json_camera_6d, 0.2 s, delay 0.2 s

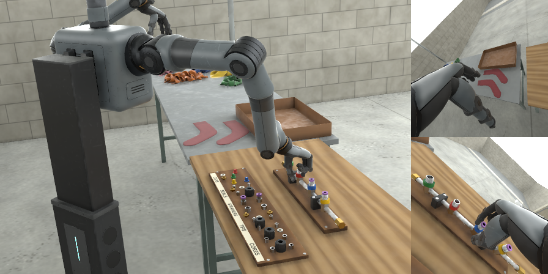R 320 131 1762, 13 92 38, 93 -25 29, 14, tips 17 25 124, 25 68 125, 6 44 75, -13 40 66. L -195 -430 2168, 7 94 34, -61 31 -73, 96, tips 17 13 122, 29 -106 123, 6 -107 125, -18 -107 121. Base. Camera 841, -7 -94 -34
{"right": {"position": [0.320, 0.131, 1.762], "rotation": [-0.355, -0.315, 0.880, 0.926, -0.247, 0.286], "gripper": 0.014, "thumb": [0.017, 0.025, 0.124], "index": [0.025, 0.068, 0.125], "middle": [0.006, 0.044, 0.075], "ring": [-0.013, 0.040, 0.066]}, "left": {"position": [-0.195, -0.430, 2.168], "rotation": [0.789, 0.154, -0.594, -0.610, 0.305, -0.731], "gripper": 0.096, "thumb": [0.017, 0.013, 0.122], "index": [0.029, -0.106, 0.123], "middle": [0.006, -0.107, 0.125], "ring": [-0.018, -0.107, 0.121]}, "base": [0.000, 0.000, 0.000]}

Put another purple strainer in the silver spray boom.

{"right": {"position": [0.228, 0.156, 1.789], "rotation": [-0.434, -0.274, 0.859, 0.897, -0.224, 0.382], "gripper": 0.015, "thumb": [0.017, 0.025, 0.124], "index": [0.025, 0.068, 0.125], "middle": [0.006, 0.044, 0.074], "ring": [-0.013, 0.040, 0.066]}, "left": {"position": [-0.196, -0.430, 2.168], "rotation": [0.790, 0.154, -0.594, -0.610, 0.306, -0.731], "gripper": 0.096, "thumb": [0.017, 0.013, 0.122], "index": [0.029, -0.106, 0.123], "middle": [0.006, -0.107, 0.125], "ring": [-0.018, -0.107, 0.121]}, "base": [0.000, 0.000, 0.000]}
